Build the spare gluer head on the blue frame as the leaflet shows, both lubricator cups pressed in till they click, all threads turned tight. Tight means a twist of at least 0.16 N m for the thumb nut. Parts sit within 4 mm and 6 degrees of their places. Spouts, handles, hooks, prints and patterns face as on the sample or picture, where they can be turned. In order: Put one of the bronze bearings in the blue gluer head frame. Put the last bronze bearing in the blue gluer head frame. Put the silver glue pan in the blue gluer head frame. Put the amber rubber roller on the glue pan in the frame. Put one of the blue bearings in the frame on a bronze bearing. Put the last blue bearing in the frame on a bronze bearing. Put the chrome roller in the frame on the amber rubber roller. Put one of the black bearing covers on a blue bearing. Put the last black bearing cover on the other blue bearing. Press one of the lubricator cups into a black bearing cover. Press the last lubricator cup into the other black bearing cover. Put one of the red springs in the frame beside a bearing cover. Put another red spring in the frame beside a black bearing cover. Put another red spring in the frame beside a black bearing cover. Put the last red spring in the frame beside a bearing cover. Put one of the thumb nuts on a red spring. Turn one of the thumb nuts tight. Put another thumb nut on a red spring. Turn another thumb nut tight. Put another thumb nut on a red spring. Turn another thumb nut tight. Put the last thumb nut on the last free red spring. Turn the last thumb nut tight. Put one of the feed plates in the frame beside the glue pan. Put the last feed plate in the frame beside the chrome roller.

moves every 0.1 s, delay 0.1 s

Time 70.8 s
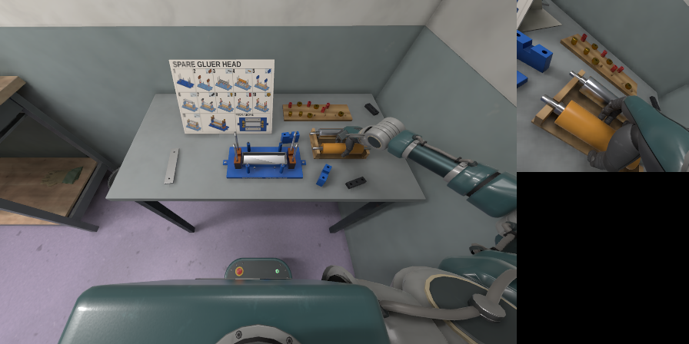C559 R588641365499600500500500600054t515512625i524581625m506581625r490540566l478539560e621570267 E500560

Rt500503500i499497500m500497500
Rt500505500i499495500m500495500
Rt500505500i500495500m500495500
Rt500505500i500495500m500495500
Rt500504500i500495500m500495500
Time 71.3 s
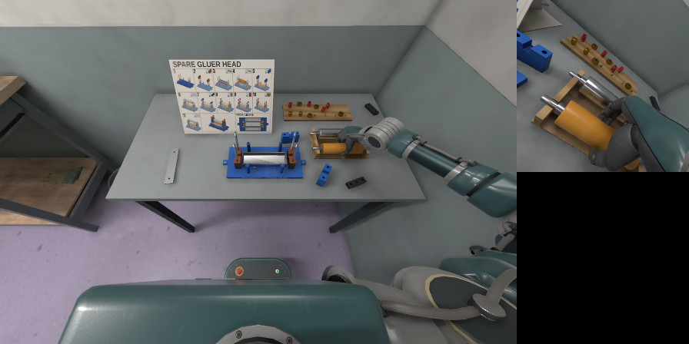C559 R588640365499600500500500600044t515517625i524576625m506576625r490540566l478539560e621570267 E500560

Rt500504500i500501500m500498500
R499499499t500508499i500497500m500496499l501500499
Rt502524494i499488498m500489496r500500497l501500497
Rt504537487i498480495m499481493
Rt504540485i498479494m499480492r500500497l501500497
Rt504541484i497477494m499478492r500500497l501500497
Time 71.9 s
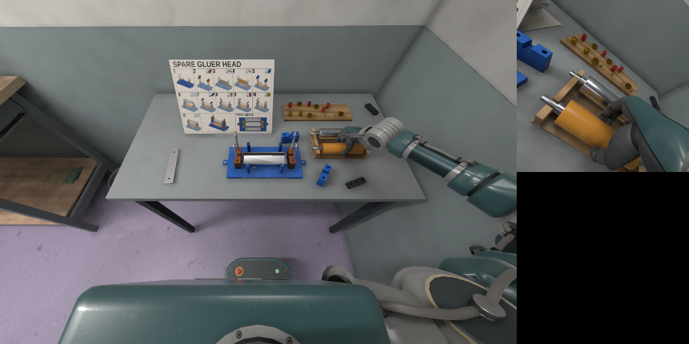C559 R588641365499600500500500600038t515521624i524573625m506574625r490540563l479539557e621570267 E500560

Rr500500497
Rr500500497l500500498
Rr500500497l500500498
hold
R499498499r500501498l500501498
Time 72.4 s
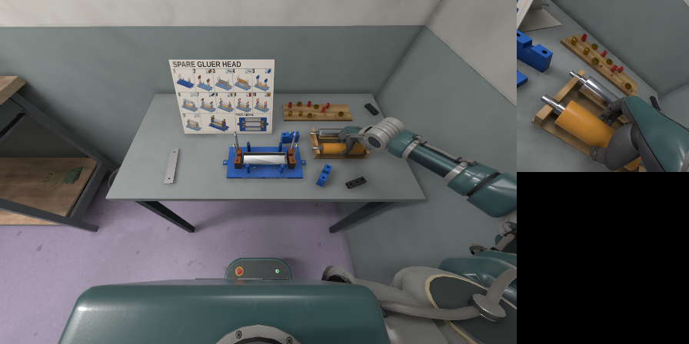C559 R588641365499600500500500600038t515520625i523573625m505573625r491540559l479539553e621570268 E500560

R499494499
R499489499
R499480500r499501499l500501499
R499472499
R498461499
R497453499r500501499l500501499
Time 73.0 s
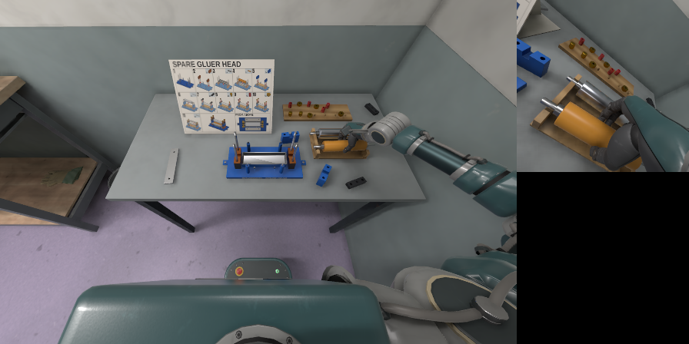C559 R587634365499600500500500600038t515521625i523573626m505573625r490541557l478541551e622568266 E500560

R494448499
R489448497
R480450496
R471456495
R461465494
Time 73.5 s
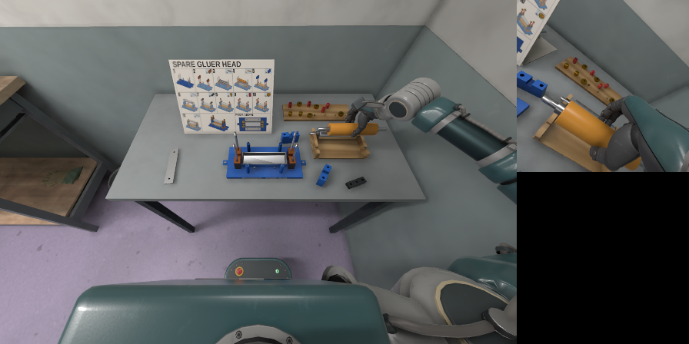C559 R583610364500600501500499600038t515521625i523573626m505573625r490542556l478542551e623562266 E500560

R454474493e493499519
R449483492e489501525
R447488492e487503527
R446491491
R447492491
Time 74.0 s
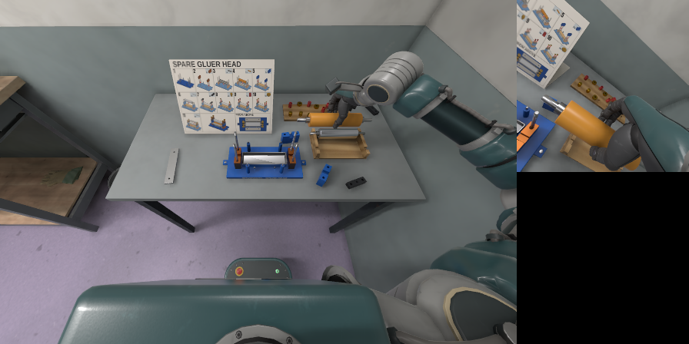C559 R560598361500600500500500600038t515521625i523573626m505573625r490542556l478542551e618562277 E500560

R447493491
R446493491
R446493491
R446495491e469502534
R448500491t503541483r500501500e467502532
